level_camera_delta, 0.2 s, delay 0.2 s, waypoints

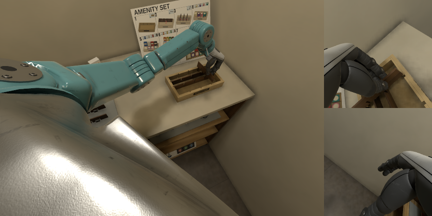R 305 738 -205, 0 100 0, 93 0 36, 96, tips 15 -12 123, 21 106 124, 4 106 125. L 230 483 501, -5 100 -7, -92 -7 -39, 0, tips 15 -38 124, 23 -53 125, 6 -52 125. Base. Head 40 58. Camera 1419, 0 85 53, 100 0 0

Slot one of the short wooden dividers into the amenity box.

R500500501500499500500t500500500 L502503500501500500501t502483494i498509496m500509496 B500500500 E499500
